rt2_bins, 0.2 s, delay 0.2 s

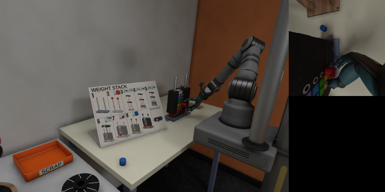R 424 -180 99, 78 56 -29, -7 -38 -92, 46, tips 12 10 105, 18 68 106, 3 68 106. Base. Camera -158 903 515, 63 -71 -30, -74 -67 5

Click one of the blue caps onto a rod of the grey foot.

0 120 146 132 119 138 154 110 128 128 128 128 128 128 128 128 128 128 128 128
